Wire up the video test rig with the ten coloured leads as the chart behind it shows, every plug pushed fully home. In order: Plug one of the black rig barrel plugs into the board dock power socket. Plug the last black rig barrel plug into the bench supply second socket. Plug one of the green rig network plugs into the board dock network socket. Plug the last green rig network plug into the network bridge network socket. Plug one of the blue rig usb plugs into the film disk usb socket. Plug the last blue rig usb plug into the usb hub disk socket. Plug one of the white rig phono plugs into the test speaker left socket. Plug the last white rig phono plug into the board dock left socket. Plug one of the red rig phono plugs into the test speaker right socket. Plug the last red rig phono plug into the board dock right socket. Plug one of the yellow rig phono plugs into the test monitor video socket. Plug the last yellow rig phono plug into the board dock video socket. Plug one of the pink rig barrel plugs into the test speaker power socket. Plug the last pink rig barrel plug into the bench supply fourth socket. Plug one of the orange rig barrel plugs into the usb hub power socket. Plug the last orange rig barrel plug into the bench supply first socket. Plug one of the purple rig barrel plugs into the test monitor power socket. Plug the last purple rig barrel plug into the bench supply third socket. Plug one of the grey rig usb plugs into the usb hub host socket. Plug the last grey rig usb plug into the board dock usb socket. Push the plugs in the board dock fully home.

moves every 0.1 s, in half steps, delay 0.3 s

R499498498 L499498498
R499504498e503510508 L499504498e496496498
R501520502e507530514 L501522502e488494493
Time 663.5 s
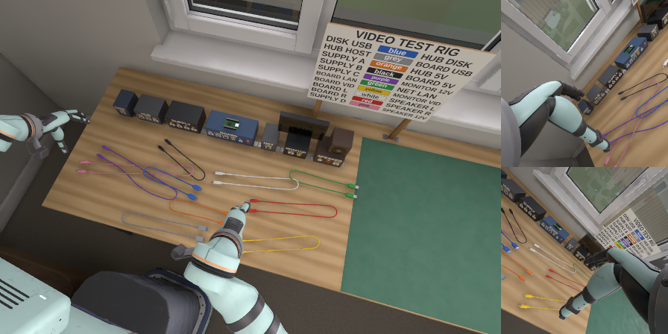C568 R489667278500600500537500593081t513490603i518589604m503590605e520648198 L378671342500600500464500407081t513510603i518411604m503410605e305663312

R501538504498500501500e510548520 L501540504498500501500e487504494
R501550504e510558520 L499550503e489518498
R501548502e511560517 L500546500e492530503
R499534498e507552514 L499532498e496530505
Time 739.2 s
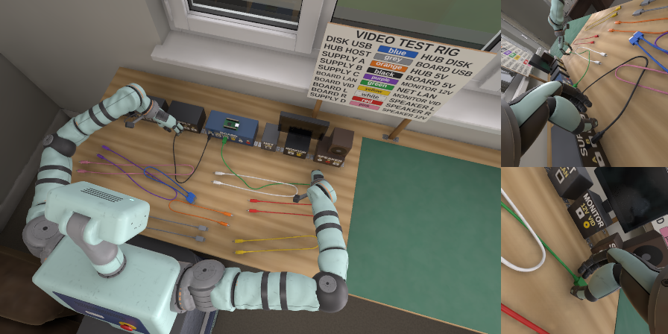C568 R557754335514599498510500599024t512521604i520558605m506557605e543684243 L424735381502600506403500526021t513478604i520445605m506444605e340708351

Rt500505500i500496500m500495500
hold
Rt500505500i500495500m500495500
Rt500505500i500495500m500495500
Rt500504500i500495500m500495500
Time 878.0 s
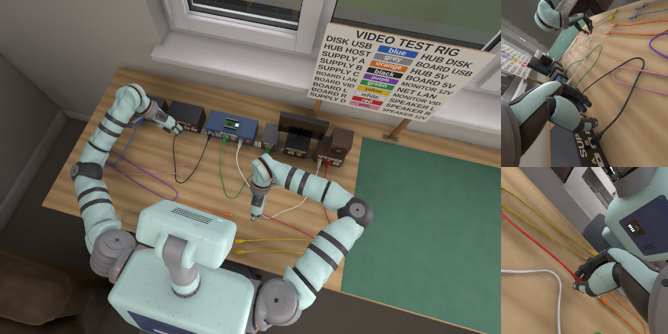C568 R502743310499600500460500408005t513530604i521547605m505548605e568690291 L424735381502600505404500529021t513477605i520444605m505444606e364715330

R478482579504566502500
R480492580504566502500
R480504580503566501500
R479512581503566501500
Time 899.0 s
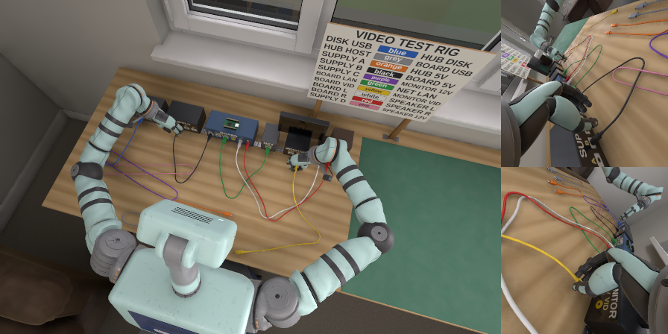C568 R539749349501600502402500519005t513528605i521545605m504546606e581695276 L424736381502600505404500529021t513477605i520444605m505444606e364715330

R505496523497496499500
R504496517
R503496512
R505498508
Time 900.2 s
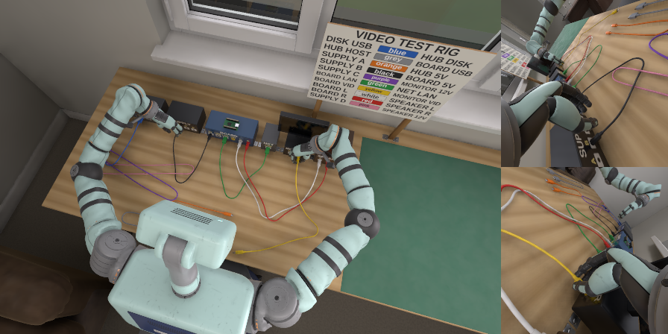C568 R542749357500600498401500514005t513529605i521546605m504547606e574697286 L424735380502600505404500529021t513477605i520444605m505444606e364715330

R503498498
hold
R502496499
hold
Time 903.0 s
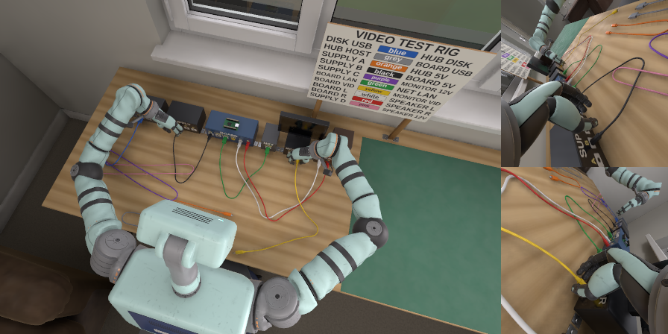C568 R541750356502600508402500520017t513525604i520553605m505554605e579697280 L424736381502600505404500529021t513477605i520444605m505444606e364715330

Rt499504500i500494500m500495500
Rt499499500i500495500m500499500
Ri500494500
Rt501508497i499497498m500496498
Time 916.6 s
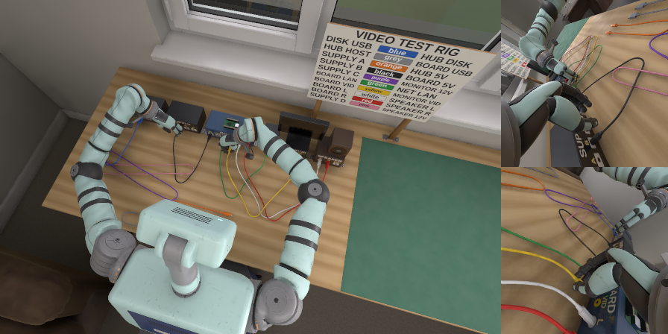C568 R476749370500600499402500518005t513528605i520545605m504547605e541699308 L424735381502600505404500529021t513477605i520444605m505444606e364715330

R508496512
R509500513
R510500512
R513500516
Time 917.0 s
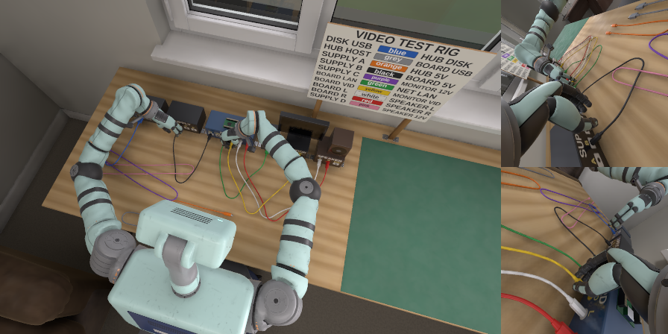C568 R477749373499600497402499518005t513528605i520545605m504546605e536700309 L424735380502600506404500529021t513477605i520444605m505444606e364715330

R514500517
R516500513
R514502507
R512498507
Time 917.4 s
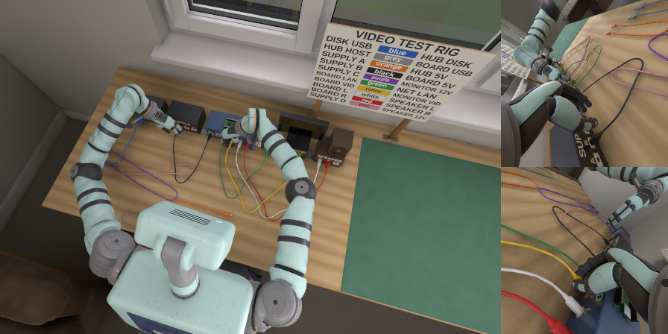C568 R477749375499600497402499518005t517531604i522549607m504548605e534700310 L423735380502600506404500529021t513477605i520444605m505444606e364715330

R507496507
R504498509
R504502509
R508504509
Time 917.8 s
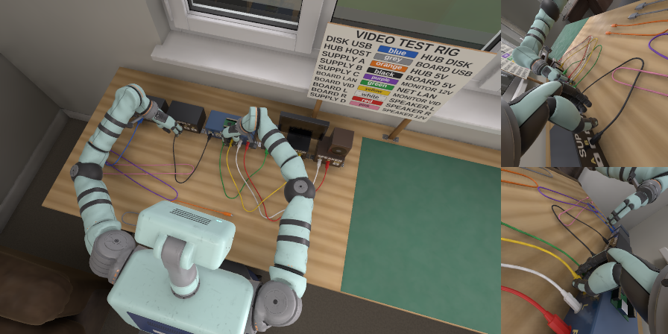C568 R478748376498600497402499517005t517532604i522550607m504548606e533700310 L424735380502600505404500529021t513477605i520444605m505444606e364715330

R512506507
R513504508
R511502510
R509500503
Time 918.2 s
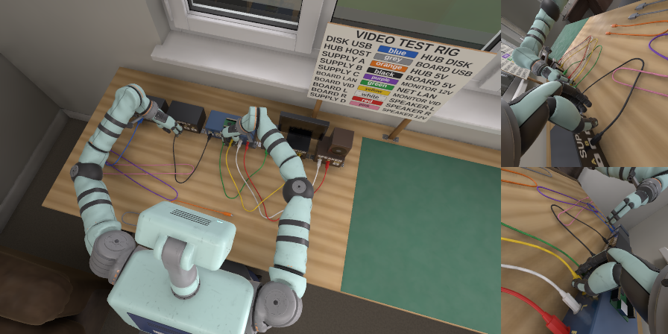C568 R477749376498600497402499517005t518531604i522550607m504548605e533700310 L424735380502600506404500529021t513477605i520444605m505444606e364715330

R505500497
R505500497
hold
hold
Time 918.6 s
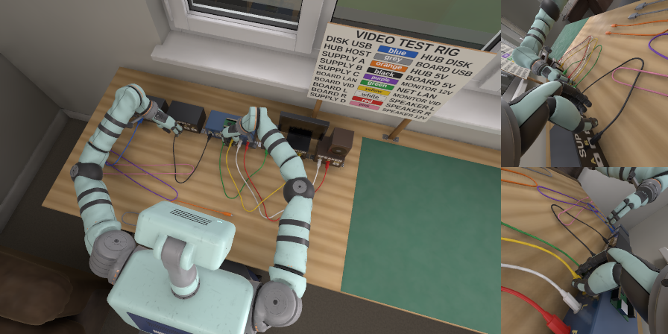C568 R477749376498600497402499518005t517531604i522549607m504548605e534700310 L424736381502600505404500529021t513477605i520444605m505444606e364715331

Rt499514495i497490497m501492497
Rt500505499i499497499m500497499
Rt500499500i500501500m500501500
Rt500499500i500501500
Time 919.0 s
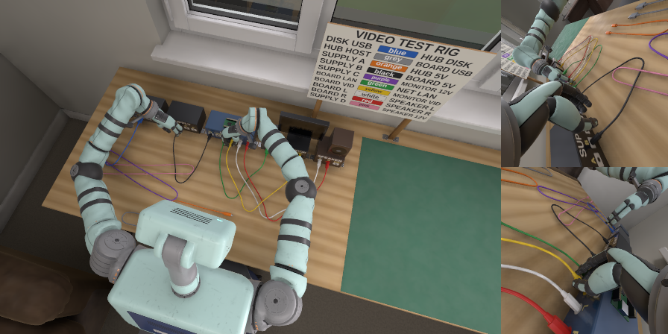C568 R477749375499600497402499518005t517531604i522549607m504548606e534700310 L424735381502600505404500529021t513477605i520444605m505444606e364715330

Rt500498500i500502500m499502500
Rt499498500i500502500m499502500
Rt499495500i500506499m499506500
Rt497493500i499505499m500508500
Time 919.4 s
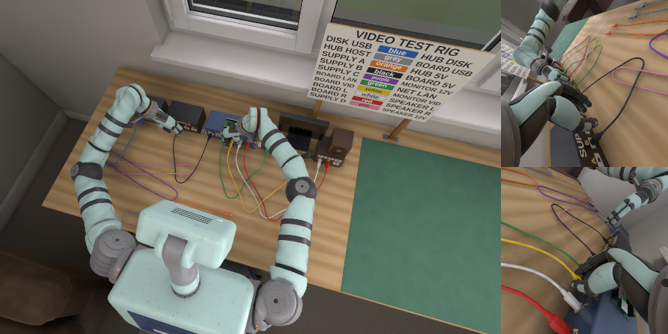C568 R478749376499600497402499518009t517529605i522552607m504550606e534700310 L424735381502600505404500529021t513477605i520444605m505444606e364715330

Rt497495500i498503499m501509500
Rt497498499m501510500
R498496494m501510501
R497482492t498500500i500499500m502509502
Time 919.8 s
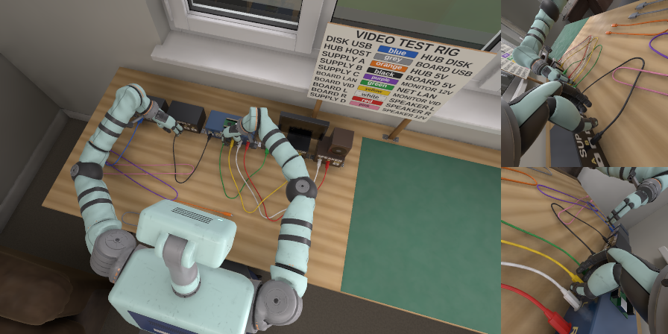C568 R478749376499600498402499518019t515523605i521556606m504552604e535700310 L424735381502600505404500529021t513477605i520444605m505444606e364715330

R495464489m502508502
R485452477505506497500m502504502
R476450463511510495500m500496501
R476456463512510497500m499494500
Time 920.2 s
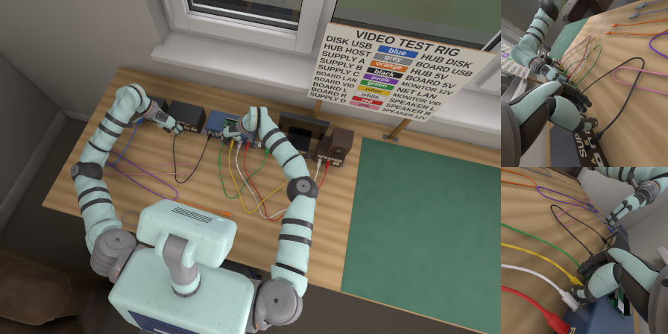C568 R478745375499600498402499518023t513523604i520556606m506561605e535698310 L424736381502600505404500529021t513477605i520444605m505444606e364715330

R479468471509508499500
R488482482m499497500
R497494492m500498500
hold
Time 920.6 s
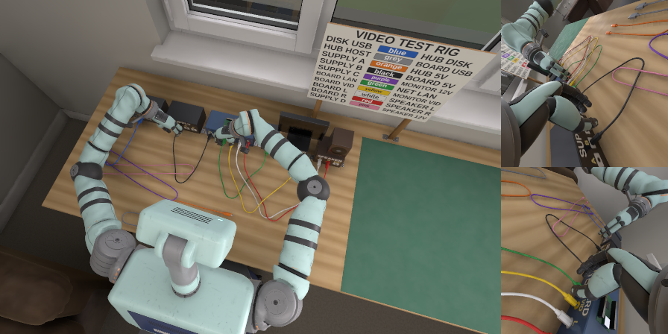C568 R472736369502600506403500525021t513523605i521555606m506557606e542690307 L424735381502600505404500529021t513477605i520444605m505444606e364715330

hold
hold
hold
hold
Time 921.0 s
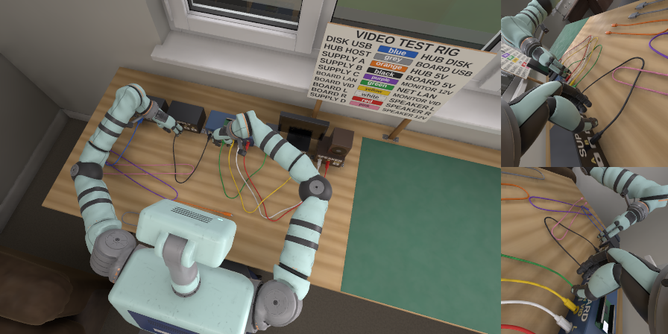C568 R472736368502600506403500526020t513523605i521555606m506556606e543690307 L424735381502600505404500529021t513477605i520444605m505444606e364715330

R510512505503498501500t500501500i499499500m500499500
R519528514503494501500
R524538518502490499500
R523538516502490499500t500501500
R517532511
R509524503502498499500
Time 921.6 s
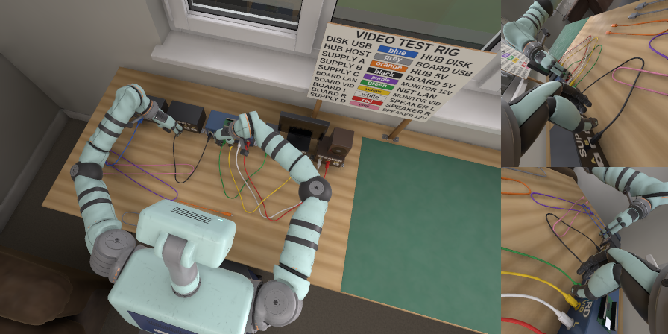C568 R474740371501600507403500522019t513523605i520555606m506555606e542694308 L424736381502600505404500529021t513477605i520444605m505444606e364715330

R504520499
R502518499
R502512499
hold
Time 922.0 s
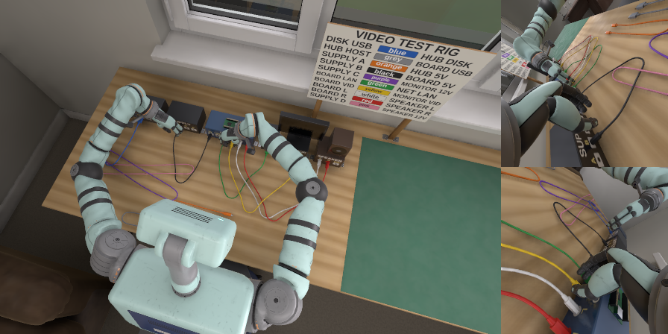C568 R477748373502600507402500518018t513524605i520555606m506555606e541698308 L424736381502600505404500529021t513477605i520444605m505444606e364715330

R502502499500500500500m500503501
Rm500504501
hold
Rt500504500i500496500m500500501
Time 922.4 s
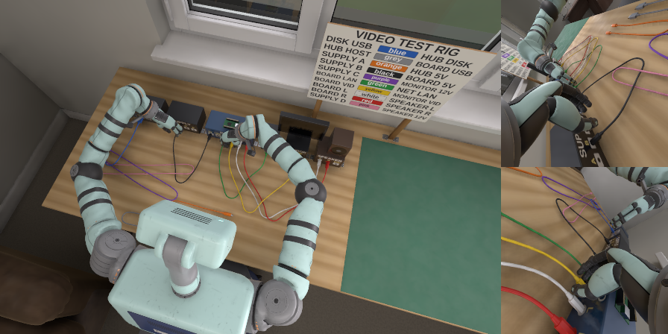C568 R478750374502600508402500518017t513524605i520555606m506552605e541699308 L424735380502600505404500529021t513477605i520444605m505444606e364715330

Rt500506500i500494500m500497501
Rt500506500i500494500
R501502497t500506499i500493499m500496500
Rt500503500i500493500m500495500
Rt500503499i500498499m500499500
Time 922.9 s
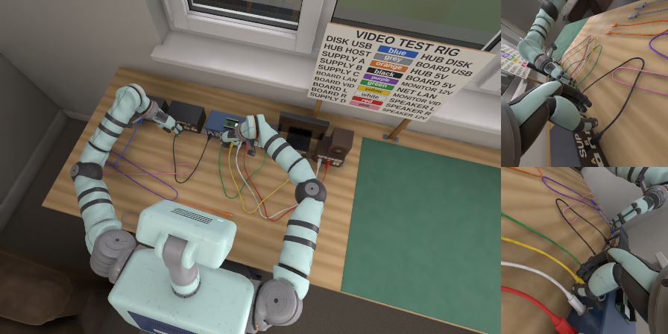C568 R477750374501600508402500518011t513527605i520551606m506551605e541699308 L424736381502600505404500529021t513477605i520444605m505444606e364715330

Rt501510497i499496498m499497498
Rt502518493i498494496m499495496
Rt502522491i498491496m499493496
R502500499i498490496m499492497
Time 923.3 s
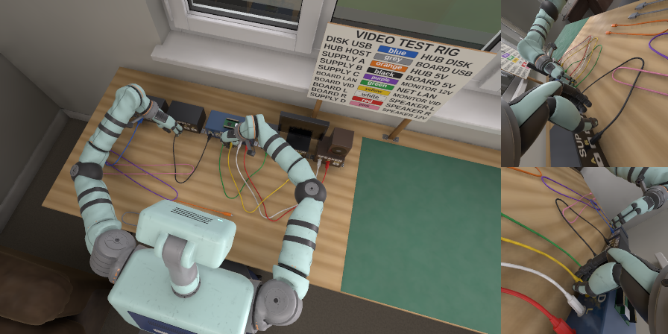C568 R477750374501600508402500518007t513528605i520547606m506549606e541699308 L424736381502600505404500529021t513477605i520444605m505444606e364715330

R500498500t502520492
R502498503
R505498508
R507498510
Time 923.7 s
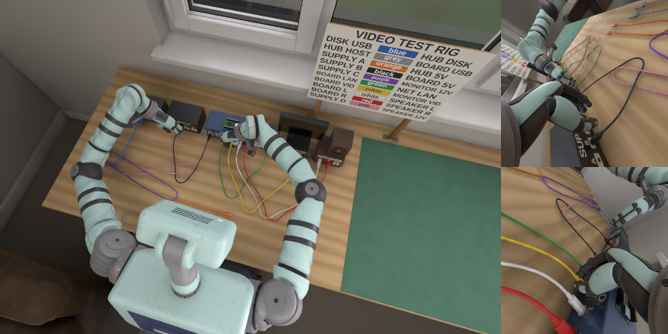C568 R477750374501600508402500518005t513530604i520547605m505548605e541699308 L424735381502600505404500529021t513477605i520444605m505444606e364715330

R508500512
R509500511
R511500510
R508498509
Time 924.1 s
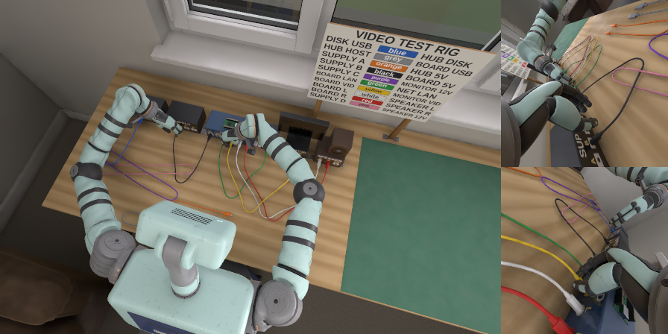C568 R477749374501600507402500518005t515531604i520548606m505548605e539700309 L423735380502600506404500529021t513477605i520444605m505444606e364715330

R504498509
R500500507
R500502507
R504504507
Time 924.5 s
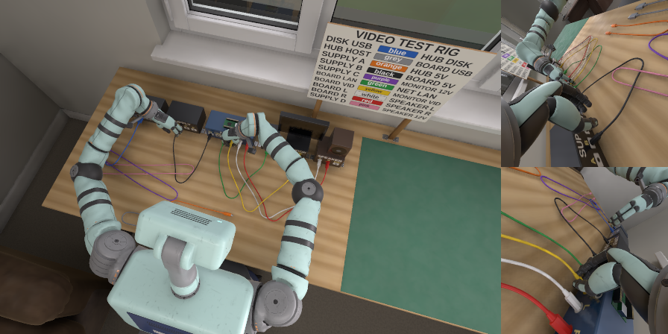C568 R478749375501600507402500518005t515531604i520548606m505549605e539700309 L424735380502600505404500529021t513477605i520444605m505444606e364715330

R506506506
R507504507
R509502506
R506502501
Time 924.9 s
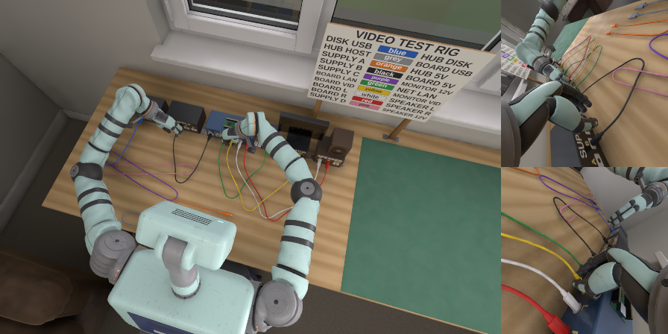C568 R478749376501600508402500518004t516531604i520548606m505548605e538700309 L424735380502600506404500529021t513477605i520444605m505444606e364715330

R504502495
R504502495
hold
hold
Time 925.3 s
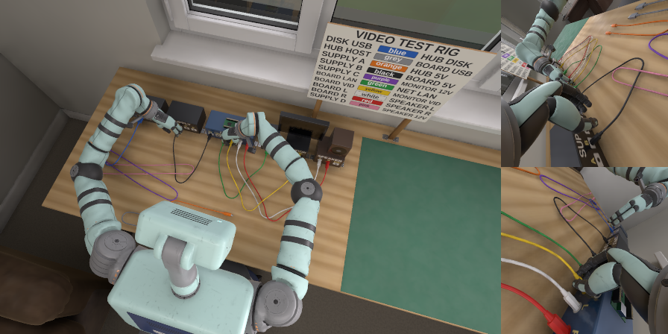C568 R478749376501600508402500518005t516531604i520548606m505548605e539700309 L424735381502600505404500529021t513477605i520444605m505444606e364715330

Rt500516493i498490496m500493496
Rt499507497i499497498m500498498
Rt498496500i500505500m501505500
Rt498492500i500507500m501507501
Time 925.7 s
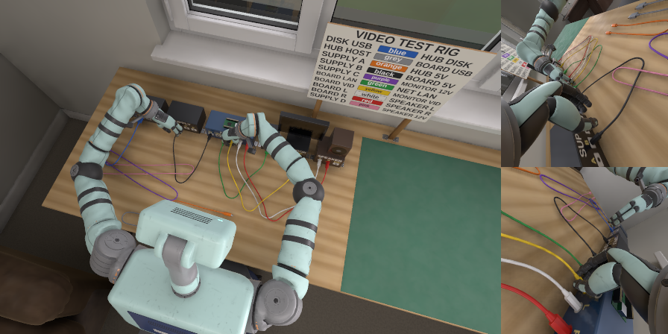C568 R478749375501600508402500518005t515531604i520548606m505549605e540700309 L424735381502600505404500529021t513477605i520444605m505444606e364715330

Rt498492500i500507500m501507501
Rm501507501
R499502496i500502500m501508501
Rt500499500m501508502
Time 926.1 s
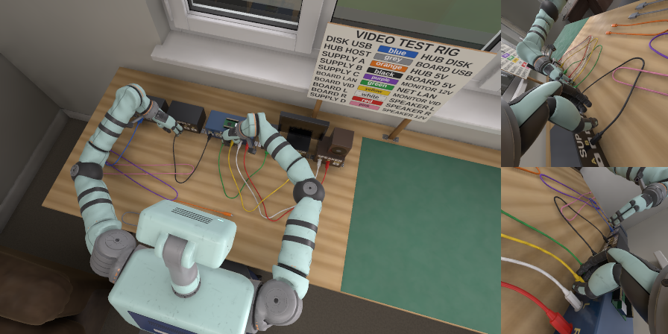C568 R478749376501600508402500518015t513525604i520554605m505551604e540699308 L424735381502600505404500529021t513477605i520444605m505444606e364715330

R497492495m500508502
R497472492t500500501m500508503
R490454485500502500500
R480446473498508501500t500501500m500500501
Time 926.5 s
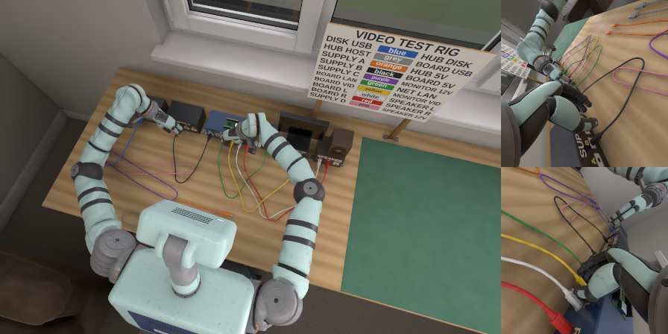C568 R478749375501600508402500519020t513523604i520556605m506555604e540699308 L424736381502600505404500529021t513477605i520444605m505444606e364715330

R475448466497510499500m500496499
R478458469497510499500m500495499
R484474479
R493488490498502501500
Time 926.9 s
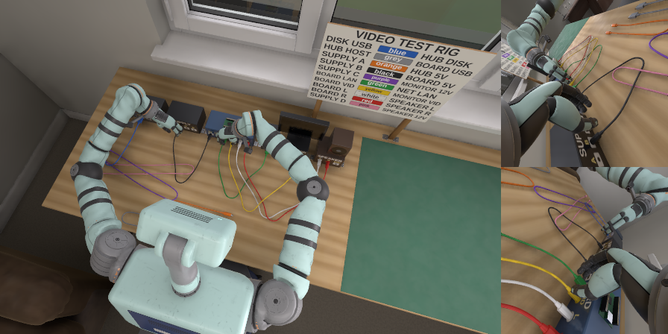C568 R474739371502600507403500523022t513523605i520556605m506559606e542692307 L424735381502600505404500529021t513477605i520444605m505444606e364715330

hold
hold
hold
hold
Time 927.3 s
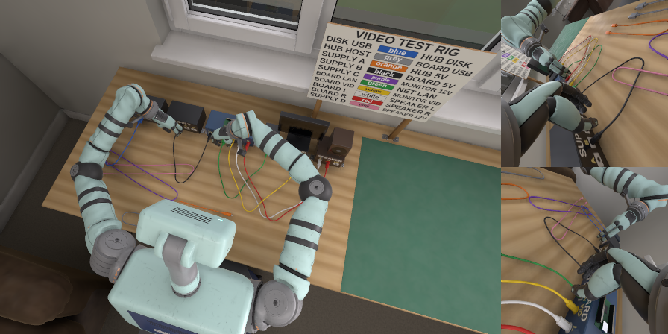C568 R472736368502600506403500526020t513523604i520556605m506556606e542690307 L424736381502600505404500529021t513477605i520444605m505444606e364715330

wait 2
B498503500
B491511500
B482521500
B474531500
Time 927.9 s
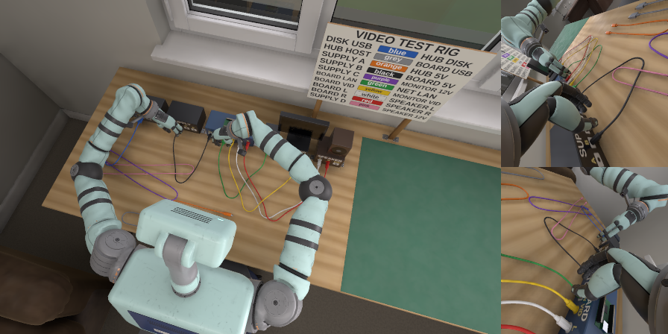C568 R472736368502600506403500526020t513523604i520556605m506556606e542690307 L423736381502600505404500529021t513477605i520444605m505444606e363715330

B468539501
B464544501
B463545500
B465542500
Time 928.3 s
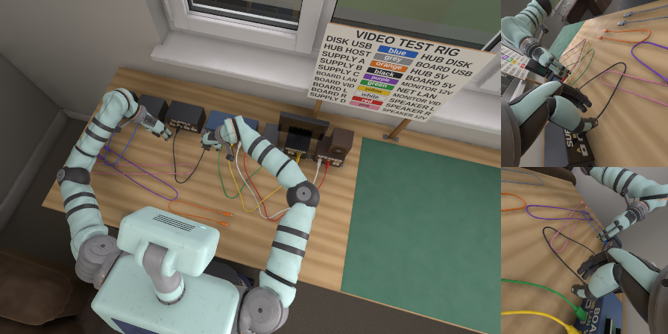C568 R456736361502600506403500526020t513523604i520556605m506556606e527690300 L408735373502600506404500529021t513477605i520444605m505444606e347715323

B470537500
B476529500
B484519501
hold
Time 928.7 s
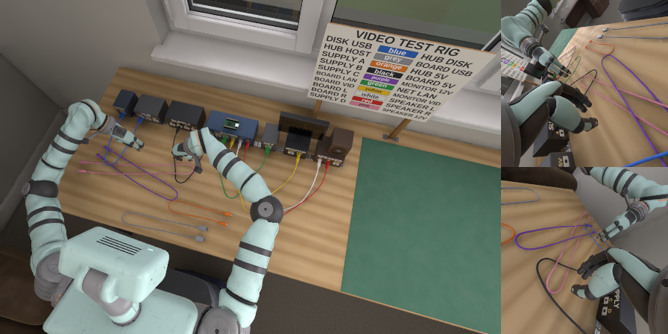C568 R433736351502600506403501526020t513523604i520556605m506556606e505690290 L385735364502600506404501529021t513477605i520444605m505444606e326715314

hold
hold
hold
hold
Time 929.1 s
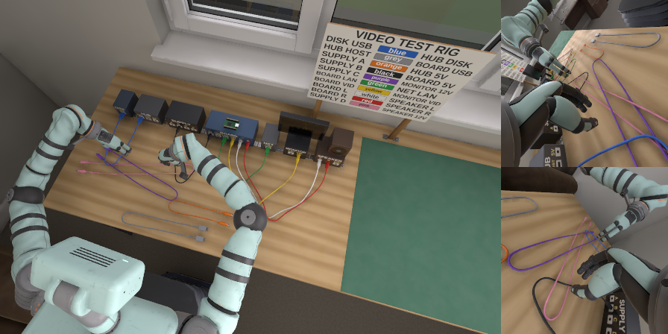C568 R428736349502600506403500526020t513523604i520556605m506556606e499690288 L380736361502600505404500528021t513477605i520444605m505444606e320715311

hold
hold
hold
hold
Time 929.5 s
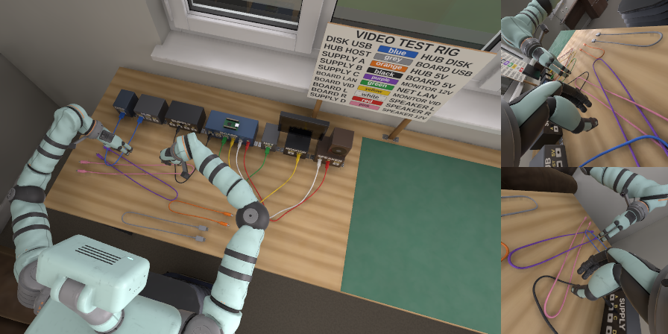C568 R428736349502600506403500526020t513523604i520556605m506556606e499690288 L379735361502600506404500528021t513477605i520444605m505444606e320715311

hold
R521496489 L516498487500486500500
R546496482 L534502475500470500500
R568496477 L552504463498456501500
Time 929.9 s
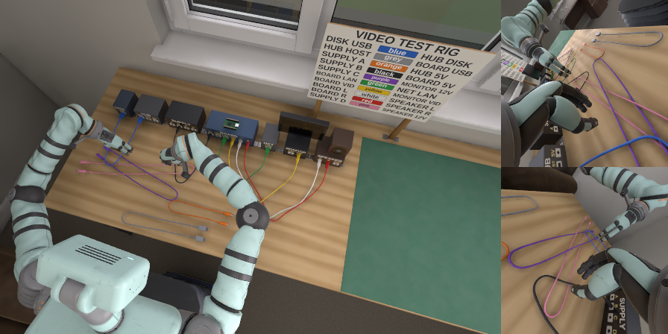C568 R428736349502600506403500526020t513523604i520556605m506556606e499690288 L380736361502600505404500529021t513477605i520444605m505444606e320715311

R587496472 L565504457497444499500
R603498468 L578506451497432499500
R613498464 L587510443496424498500e510506505
R616496462 L592510440498420497500e531504518
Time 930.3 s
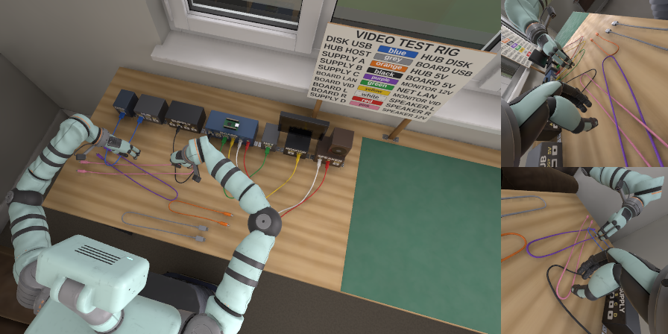C568 R442736345502600506403500526020t513523604i520556605m506556606e511690282 L391737355499600504400500496021t513477605i520444605m505444606e317717308

R617496464 L592508440498422497500e555498533
R617498464 L582506446498430497500e568496539
R617498464 L569506455499440496500
R617496464 L552502466501452497500
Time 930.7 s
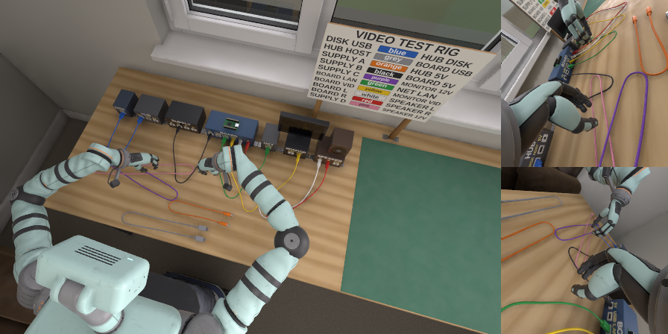C568 R468736338501600507403500526020t513523604i520556605m506556606e528690269 L410740343498600501419499441021t513477605i520444605m505444606e323716312

R615498463 L536500474499466498500
R602498467 L517498486499484498500
R588496471 L504498495
R570496478
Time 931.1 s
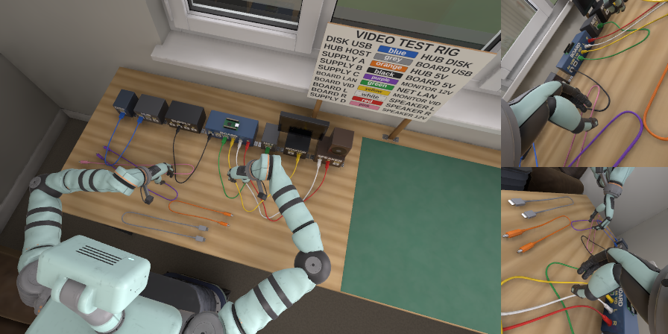C568 R494736331501600506403500526020t513523604i520556605m506556606e538690255 L422742335499600500446500416021t513477605i520444605m505444606e337714319

R548496485
R525496491
hold
hold
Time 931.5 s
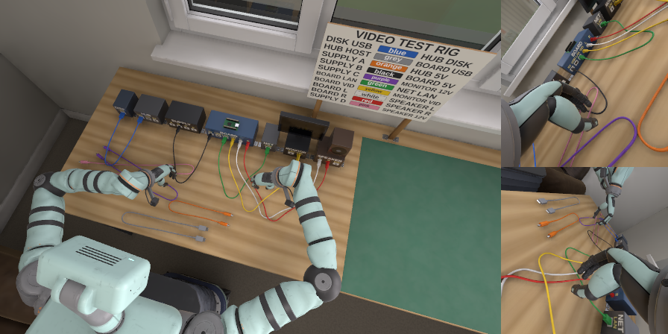C568 R510736326501600506403500526020t513523604i520556605m506556606e542689248 L423742335500600500448500415021t513477605i520444605m505444606e338714319

hold
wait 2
R496496498 L498498497500498500500
R494496499
hold
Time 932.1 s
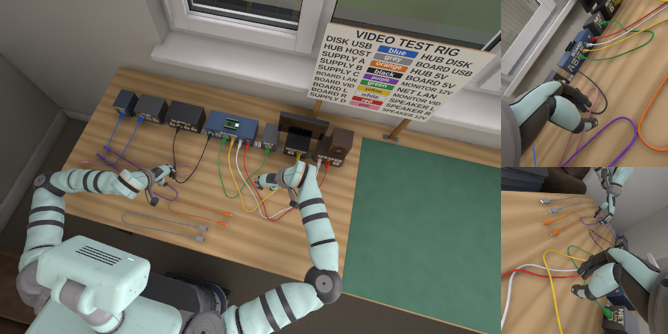C568 R511736326502600506403500526020t513523604i520556605m506556606e542689247 L423742335500600500448500415021t513477605i520444605m505444606e338714319

hold
hold
L497512492t500499500m500501500
L497528488t500494499i500502500m500504499
L496536486t500498500m500503500
